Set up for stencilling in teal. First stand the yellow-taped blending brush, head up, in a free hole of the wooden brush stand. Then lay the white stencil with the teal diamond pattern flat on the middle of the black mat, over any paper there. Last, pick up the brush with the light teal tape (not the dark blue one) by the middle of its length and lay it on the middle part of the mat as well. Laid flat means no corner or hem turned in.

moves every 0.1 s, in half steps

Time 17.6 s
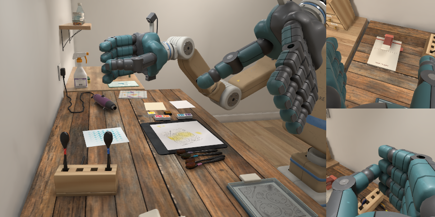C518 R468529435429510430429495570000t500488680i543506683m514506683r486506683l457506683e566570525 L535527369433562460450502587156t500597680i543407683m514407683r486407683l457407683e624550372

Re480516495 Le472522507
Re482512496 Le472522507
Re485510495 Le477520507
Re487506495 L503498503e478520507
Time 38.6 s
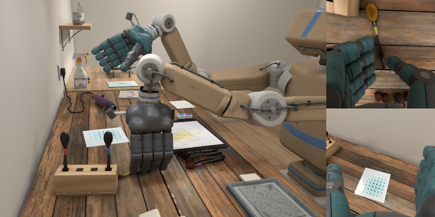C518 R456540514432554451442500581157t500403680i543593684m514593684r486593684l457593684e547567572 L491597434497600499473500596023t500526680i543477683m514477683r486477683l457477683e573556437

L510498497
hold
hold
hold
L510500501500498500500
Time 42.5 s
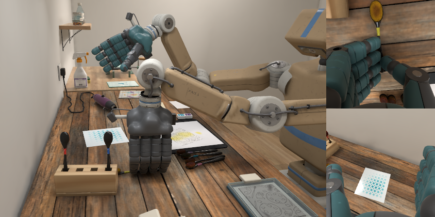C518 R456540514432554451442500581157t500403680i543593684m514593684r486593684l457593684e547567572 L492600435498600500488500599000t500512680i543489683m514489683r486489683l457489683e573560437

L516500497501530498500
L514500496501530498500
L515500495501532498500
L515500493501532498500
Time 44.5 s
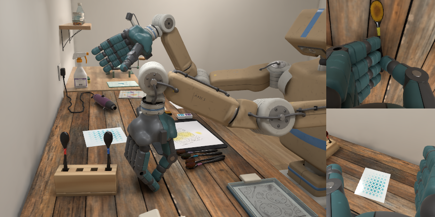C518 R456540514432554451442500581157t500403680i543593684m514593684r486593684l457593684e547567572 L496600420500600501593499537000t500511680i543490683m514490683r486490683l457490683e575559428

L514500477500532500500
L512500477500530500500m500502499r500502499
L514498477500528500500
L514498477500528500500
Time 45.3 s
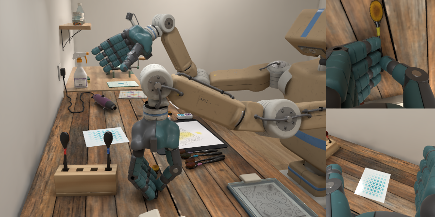C518 R456540514432554451442500581157t500403680i543593684m514593684r486593684l457593684e547567572 L498600411501600501600499496000t500511680i543490683m514490683r486490683l457490683e576559423

L512500489500512500500m500501500r500501500
Li500501500
hold
Ll500501500
L508498501
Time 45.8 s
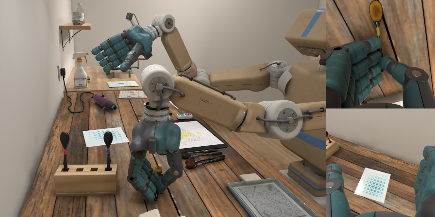C518 R456540514432554451442500581157t500403680i543593684m514593684r486593684l457593684e547567572 L498600409501600501599499489000t500511680i543490683m514490683r486490683l457490683e576558423

Lt500499500
L509498503t500501500i500499500m500499500r500499500l500499500
L509496503t500502500i500498500m500498500r500498500l500498500
Lt500503500i500497500m500497500r500497500l500497500
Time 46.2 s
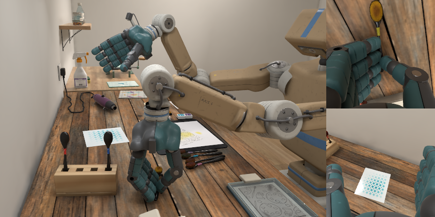C518 R456540514432554451442500581157t500403680i543593684m514593684r486593684l457593684e547567572 L498600409501600501599499489000t500512680i543490683m514490683r486490683l457490683e576558423

Lt500503500i500497500m500497500r500497500l500497500
Lt500507500i500494500m500494500r500494500l500494500
Lt500512500i500489500m500489500r500489500l500489500
Lt500517500i500485500m500485500r500485500l500485500
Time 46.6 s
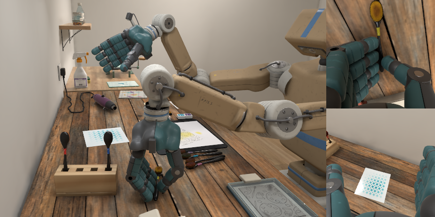C518 R456540514432554451442500581157t500403680i543593684m514593684r486593684l457593684e547567572 L498600409501600501599499489007t500517680i543484683m514484683r486484683l457484683e576558423

Lt500518500i500485500m500485500r500485500l500485500
hold
hold
R504498499 L510492501
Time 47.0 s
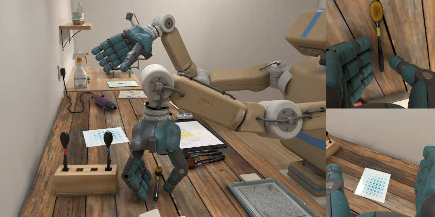C518 R456540514432554451442500581157t500403680i543593684m514593684r486593684l457593684e547567572 L498600409501600501599499489037t500532680i543469683m514469683r486469683l457469683e576558423

Re503498492 L510486501t500502500e499466510
R502498501e506494494 L510478501e500452513
R502496501e509492493 L509472503e501440515
Re511494493 L511470504e502430518
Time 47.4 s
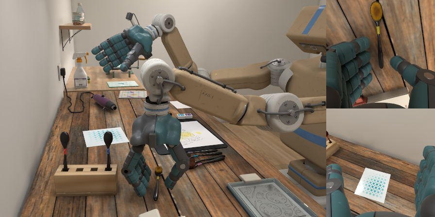C518 R456540514432554451442500581157t500403680i543593684m514593684r486593684l457593684e548567573 L499596409501600501599499489039t500534680i543469683m514469683r486469683l457469683e577552424

Re513490494 L513462505e504420518
Re515488495 L516448503499500502500e507422515
Re515488493 L518438504501500504500e509430512
Re515486493 L518434502500500506500e509434510
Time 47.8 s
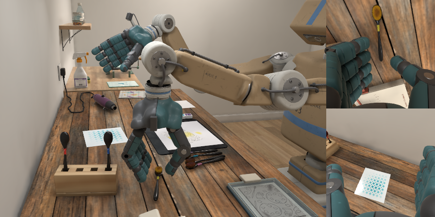C518 R456540514432554451442500581157t500403680i543593684m514593684r486593684l457593684e551564573 L499585409500600501599500489039t500534680i543469683m514469683r486469683l457469683e579539425

Re515484493 L518432502498500506500e509432510
Re515482493 L518432504e509430512
Re513484492 L517436506499500504500e509434512
Re513482492 L518440504499500504500e507438509
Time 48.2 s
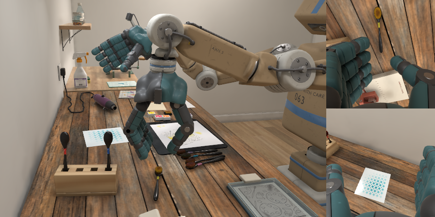C518 R456540514432554451442500581157t500403680i543593684m514593684r486593684l457593684e555561574 L500570409497600500599503489039t500534680i543469683m514469683r486469683l457469683e581527426

Re513482492 L518446502499500504500e507440509
R504494499e510484491 L518454502e507446509
Re508486490 L518462504501500503500e506452508
R503496499e505486491 L516470503e504460508
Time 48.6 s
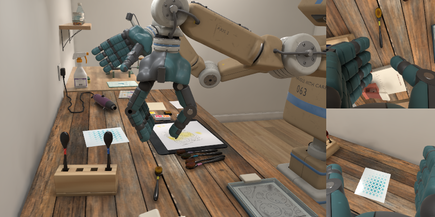C518 R456540514432554451442500581157t500403680i543593684m514593684r486593684l457593684e558558574 L501560409495600500599505489039t500534680i543469683m514469683r486469683l457469683e582518426

Re503488491 L514476503499500502500e504468508
L514488503
hold
hold
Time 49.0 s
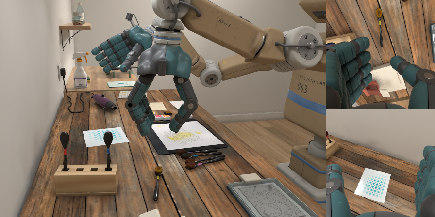C518 R456540514432554451442500581157t500403680i543593684m514593684r486593684l457593684e558558574 L501557409495600499599505489039t500534680i543469683m514469683r486469683l457469683e583515427

hold
hold
L514504507
L514514513
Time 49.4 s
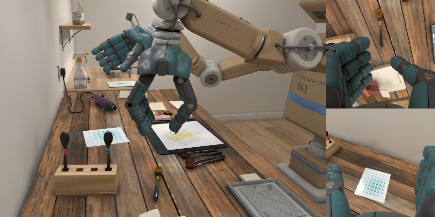C518 R456540514432554451442500581157t500403680i543593684m514593684r486593684l457593684e558557574 L500558410495600499599505489039t500534680i543469683m514469683r486469683l457469683e583516427

L512528521500498500500
L508538526500496500500
L505550534501496498500
L505560540501496496500
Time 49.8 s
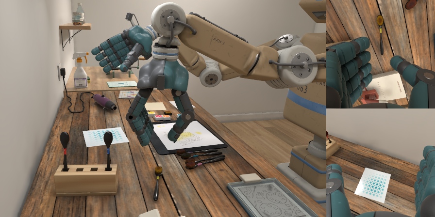C518 R456540514432554451442500581157t500403680i543593684m514593684r486593684l457593684e558557574 L500568416496600499600504491039t500534680i543469683m514469683r486469683l457469683e582526428

L504564542499496496500
L506564542499496497500
L508562543501496498500
L509562541
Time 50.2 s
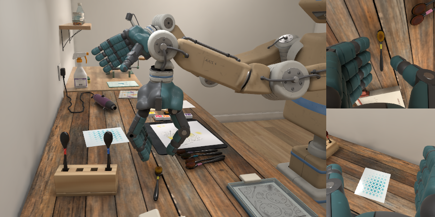C518 R456540514432554451442501581157t500403680i543593684m514593684r486593684l457593684e558557574 L499581424498600499600502494039t500534680i543469683m514469683r486469683l457469683e582535432

L508552537502498501500
L510542531502496501500
L511526523
L512514513
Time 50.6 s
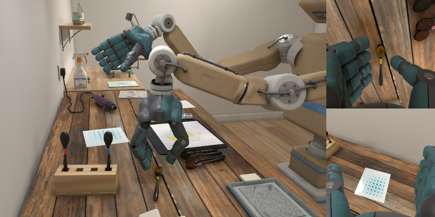C518 R456540514432554451442501581157t500403680i543593684m514593684r486593684l457593684e558557574 L500591431498600499600502496039t500534680i543469683m514469683r486469683l457469683e582544435

L511504506
hold
hold
L506496500
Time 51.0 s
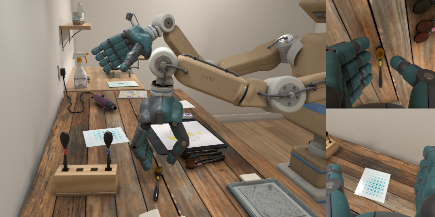C518 R456540514432554451442501581157t500403680i543593684m514593684r486593684l457593684e558557574 L500592432498600500600502496039t500534680i543469683m514469683r486469683l457469683e583546435

L506498500t500497500i500503500m500503500r500503500l500503500
L506504500501500498500t500495500i500505500m500505500r500505500l500505500
L506512500t500499500i500501500m500501500r500501500l500501500
L508518501t500494499i500502500m500502500r500502500l500502500
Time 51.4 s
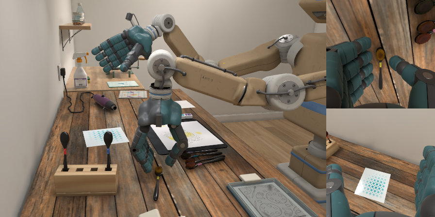C518 R456540514432554451442501581157t500403680i543593684m514593684r486593684l457593684e558557574 L500594432500600500600500496034t500532680i543472683m514472683r486472683l457472683e582544436

L508524501501498498500t500498500i500502500m500502500r500502500l500502500
L508520501t500494498
L508510501t500487496i500506499m500506499r500506499l500506499
Lt500498500i500501500m500501500r500501500l500501500
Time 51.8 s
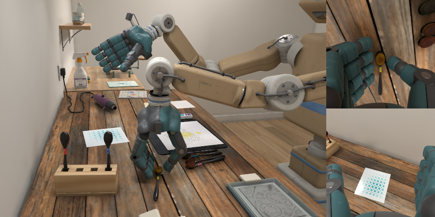C518 R456540514432554451442501581157t500403680i543593684m514593684r486593684l457593684e558557574 L500599432501600500600499497023t500525678i543475683m514475683r486475683l457475683e582545437

Lt500503501
hold
hold
L510498501
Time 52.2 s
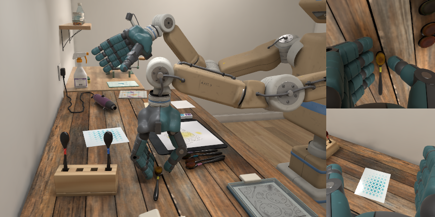C518 R456540514432554451442501581157t500403680i543593684m514593684r486593684l457593684e558557574 L500599432501600500600499497028t500528680i543475683m514475683r486475683l457475683e582545437

L510502501499502502500i500499500m500499500r500499500l500499500
L511506500
L509508499
L508506501
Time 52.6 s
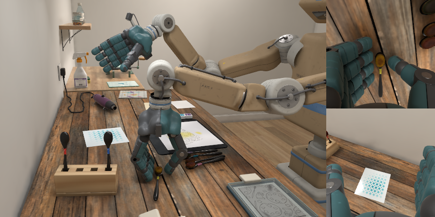C518 R456540514432554451442501581157t500403680i543593684m514593684r486593684l457593684e558557574 L500601432500600500600500496029t500529680i543474683m514474683r486474683l457474683e583547437

L508506501
L508496501
hold
hold
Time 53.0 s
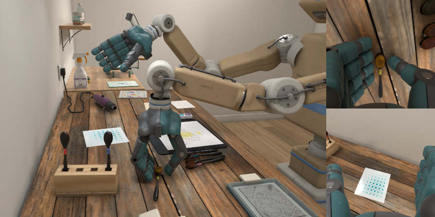C518 R456540514432554451442501581157t500403680i543593684m514593684r486593684l457593684e558557574 L500601432500600500600500496029t500529680i543474683m514474683r486474683l457474683e583547437

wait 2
Lt500500501
Li500501500m500501500r500501500l500501500
Lt500496500i500504500m500504500r500504500l500504500
Lt500495500
L509496499i500504500m500504500r500504500l500504500
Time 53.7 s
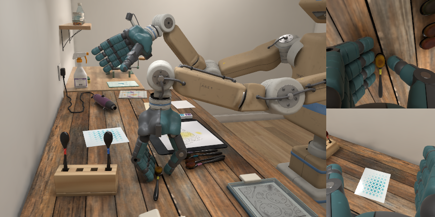C518 R456540514432554451442501581157t500403680i543593684m514593684r486593684l457593684e558557574 L500601432500600500600500496024t500527680i543477683m514477683r486477683l457477683e583547437

Lt500495500i500504500m500504500r500504500l500504500
Lt500495500i500504500m500504500r500504500l500504500
Li500504500m500504500r500504500l500504500
Lt500495500i500504500m500504500r500504500l500504500
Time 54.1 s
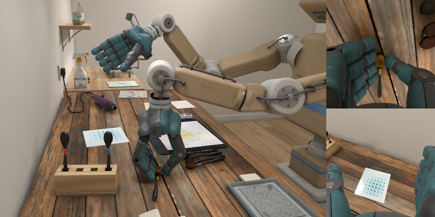C518 R456540514432554451442501581157t500403680i543593684m514593684r486593684l457593684e558557574 L500601432500600500600500496016t500523680i543481683m514481683r486481683l457481683e583547437

Lt500501500i500504500m500499500r500504500l500504500
Li500505500r500505500l500505500
hold
L508496501i500505500r500505500l500505500
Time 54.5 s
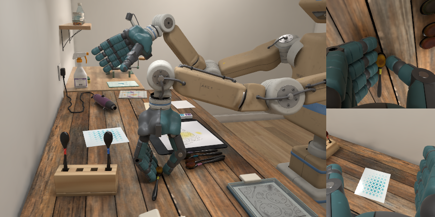C518 R456540514432554451442501581157t500403680i543593684m514593684r486593684l457593684e558557574 L500600432500600500600500496015t500525681i543483684m514483684r486483684l457483684e583547437

L508490501i500505500r500505500l500505500
L508484501i500505500r500505500l500505500
L509474499i500505500r500505500l500505500
L509466499i500506500r500506500l500506500
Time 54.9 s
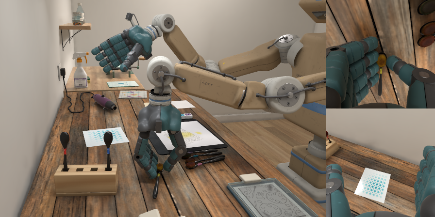C518 R456540514432554451442501581157t500403680i543593684m514593684r486593684l457593684e558557574 L500597432500600500600500496015t500526681i543485684m514485684r486485684l457485684e583546436

L508468501
L508476501i500506500r500506500l500506500
L509486499i500507499r500507499l500507499
L509492499r500502499
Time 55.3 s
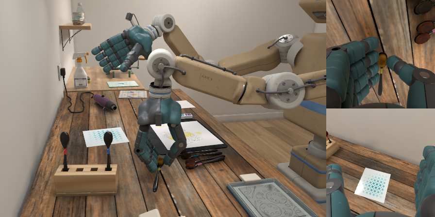C518 R456540514432554451442501581157t500403680i543593684m514593684r486593684l457593684e558557574 L500593432500600500600500496014t500527681i543486684m514486684r486486684l457486684e582543436

Lt500496499i500502499m500502499r500502499l500502499
Lt500493498i500503499m500503499r500503499l500503499
Lt500491497i500504498m500504498r500504498l500504498
L506490500
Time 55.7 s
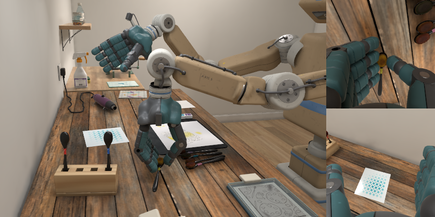C518 R456540514432554451442501581157t500403680i543593684m514593684r486593684l457593684e558557574 L500593432500600500600500496013t500526681i543487684m514487684r486487684l457487684e582543436

L503484499499498502500
L491468495498492506500
L484456490497486509500
L471438486494478517500
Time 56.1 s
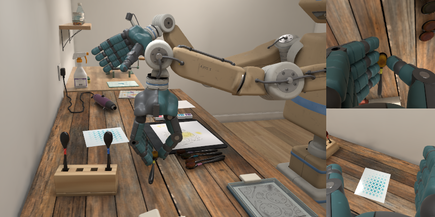C518 R456540514432554451442501581157t500403680i543593684m514593684r486593684l457593684e558557574 L495586431495600498600505504013t500526680i543487684m514487684r486487684l457487684e581537437

L464428483492470523500
L455420482492462529500
L452418481494460534500
L450422478497462539500
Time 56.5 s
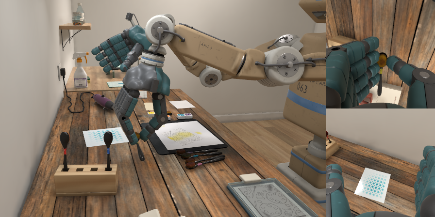C518 R456540514432554451442501581157t500403680i543593684m514593684r486593684l457593684e558557574 L482569426475596489591527531013t500526680i543487684m514487684r486487684l457487684e580527438

L451426477498464542500
L455436478499468544500
L455440482502472549500
L465446484506476551500
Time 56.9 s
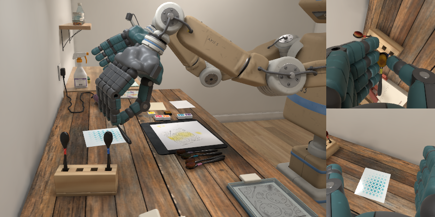C518 R456540514432554451442501581157t500403680i543593684m514593684r486593684l457593684e558557574 L472556422451585481571551549013t500526680i543487684m514487684r486487684l457487684e581533436

L477446486507478551500
L488446487510478550500
L496448488515478548500
L498448489520476545500
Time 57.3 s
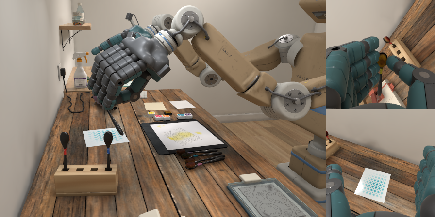C518 R456540514432554450442501581157t500403680i543593684m514593684r486593684l457593684e558557574 L467543419425561476534567566013t500526680i543487684m514487684r486487684l457487684e584549431

L498452487523476544500
L498456487525476543500
L498462487529476540500
L496468488531476538500
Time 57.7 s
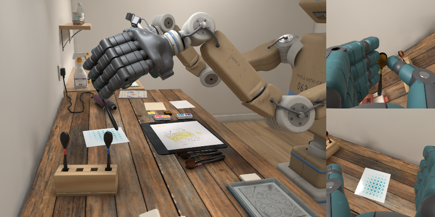C518 R456540514432554451442501581157t500403680i543593684m514593684r486593684l457593684e558557574 L465533416414541471500557582013t500526680i543487684m514487684r486487684l457487684e587557430

L496474488534478537500
L496482486536480538500
L496486486536480536500
L498496487539484535500
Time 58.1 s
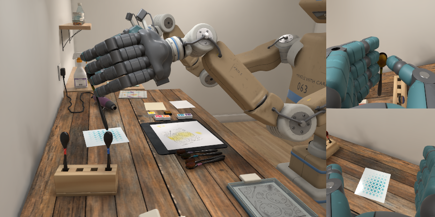C518 R456540514432554451442501581157t500403680i543593684m514593684r486593684l457593684e558557574 L464530414409525467475529592013t500526680i543487684m514487684r486487684l457487684e590563430

L500500489538486537500
L499512491534488531500
L494518492527492524500
L490530492519496517500
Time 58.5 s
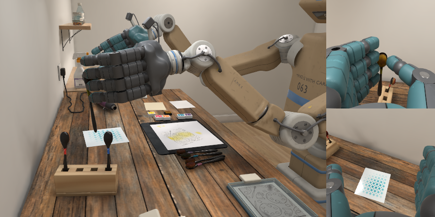C518 R456540514432554451442501581157t500403680i543593684m514593684r486593684l457593684e558557574 L462533412407514465465500594013t500526680i543487684m514487684r486487684l457487684e593569431

L487540493511498510500
L486546497504498506500
L485550499
L487548500
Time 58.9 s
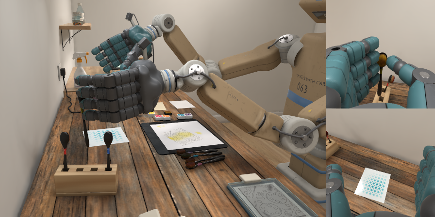C518 R456540514432554451442501581157t500403680i543593684m514593684r486593684l457593684e558557574 L458544411407512465464496593013t500526680i543487684m514487684r486487684l457487684e594573433

L492538499
L496526501
R504496499 L499518502
hold
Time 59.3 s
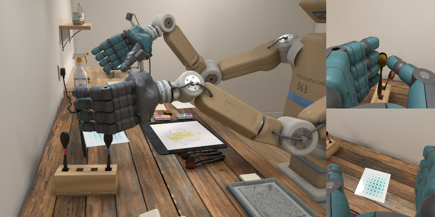C518 R456540514432554451442501581157t500403680i543593684m514593684r486593684l457593684e558557574 L456550412407511465464496593013t500526680i543487684m514487684r486487684l457487684e595574434

L504500499
hold
hold
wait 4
L501500498501502503500
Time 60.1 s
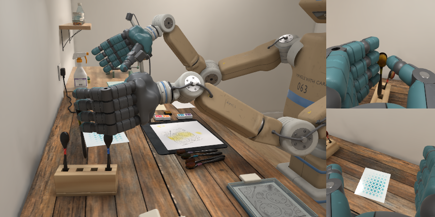C518 R456540514432554451442501581157t500403680i543593684m514593684r486593684l457593684e558557574 L456550411407511465464496593013t500526680i543487684m514487684r486487684l457487684e595575434

L498504499
L494514498501502504500
L492518497500502506500
L496522499501500504500
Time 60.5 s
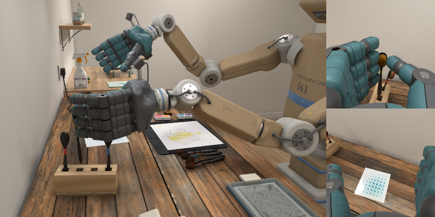C518 R456540514432554451442501581157t500403680i543593684m514593684r486593684l457593684e558557574 L454555411406508466466494594013t500526680i543487684m514487684r486487684l457487684e596575434

L500518500
L504516499
L505516498
L504520499
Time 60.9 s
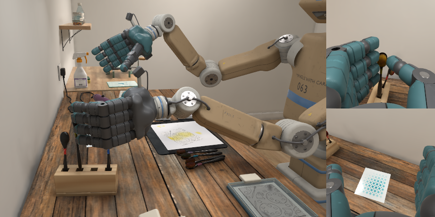C518 R456540514432554451442501581157t500403680i543593684m514593684r486593684l457593684e558557574 L454559411406508466465494594013t500526680i543487684m514487684r486487684l457487684e597577435

L504524499
L505526498
L505526498
L504528499
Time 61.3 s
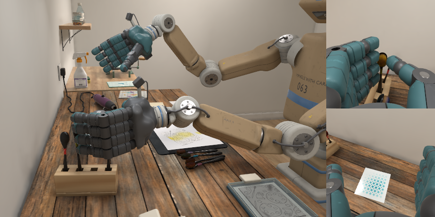C518 R456540514432554451442501581157t500403680i543593684m514593684r486593684l457593684e558557574 L454566411406508466465494594013t500526680i543487684m514487684r486487684l457487684e598579436

L504526499
L504518499
L504510499
hold
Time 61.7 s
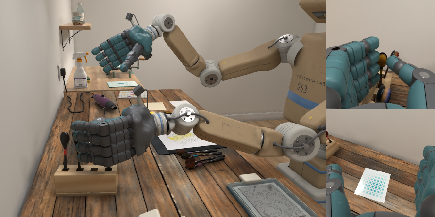C518 R456540514432554451442501581157t500403680i543593684m514593684r486593684l457593684e558557574 L454570411406508466465494594013t500526680i543487684m514487684r486487684l457487684e599580436

L504498499
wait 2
Lt500494498i500503499m500502499r500502499l500503499
Lt500498500i500501500m500501500r500501500l500501500
Lt500501500i500499500m500499500r500499500l500499500
Lt500501500i500499500m500499500r500499500l500499500
